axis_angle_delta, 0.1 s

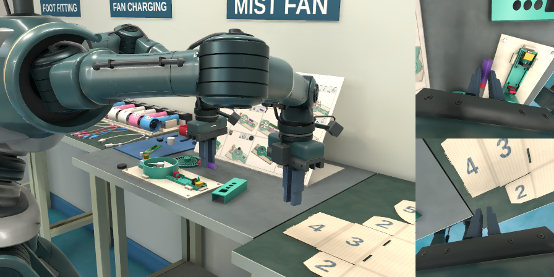R 439 -339 98, 0 0 -100, 3 -100 0, 10. L 471 59 49, 1 0 -100, -96 -26 -1, 16. Base. Camera -109 -980 452, 47 84 -27, 87 -49 0

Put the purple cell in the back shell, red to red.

right position: 0.0 0.0 0.0
left position: -4.7 -1.0 0.9; rotation: 0.45 0.68 -0.57 0.4; gripper: 1.1
base: 0.0 0.0 0.0
